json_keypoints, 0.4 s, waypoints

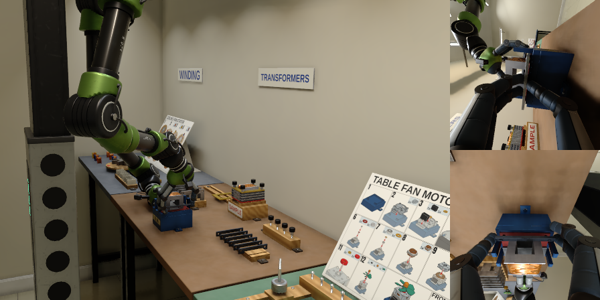R 264 -50 905, 0 26 -97, -99 -11 -3, 89, tips 0 -55 146, 12 48 147, -12 54 146. L 263 64 886, 0 -99 10, 1 -10 -99, 4, tips 0 11 145, 12 -10 146, -12 -9 146. Base. Camera -216 -1375 1340, 43 88 -17, 90 -44 2
{"right": {"points": [264.4, -81.4, 1020.7, 318.3, -44.6, 906.3, 210.1, -56.2, 903.4], "thumb": [0.0, -54.8, 145.5], "index": [11.5, 48.2, 146.9], "middle": [-11.5, 54.1, 146.3]}, "left": {"points": [263.6, 183.6, 874.0, 263.2, 63.0, 874.3, 263.1, 65.4, 897.8], "thumb": [0.0, 11.0, 144.7], "index": [11.5, -9.7, 146.0], "middle": [-11.5, -9.5, 146.1]}, "base": [0.0, 0.0, 0.000]}

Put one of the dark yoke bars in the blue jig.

{"right": {"points": [265.0, -71.6, 1009.5, 309.9, -35.7, 894.8, 219.5, -45.4, 892.4], "thumb": [0.0, -49.8, 145.8], "index": [11.5, 46.7, 146.9], "middle": [-11.5, 47.2, 146.9]}, "left": {"points": [264.0, 205.9, 895.2, 263.6, 87.7, 870.0, 263.4, 85.1, 899.6], "thumb": [0.0, 13.9, 144.9], "index": [11.5, -13.5, 146.3], "middle": [-11.5, -13.6, 146.5]}}
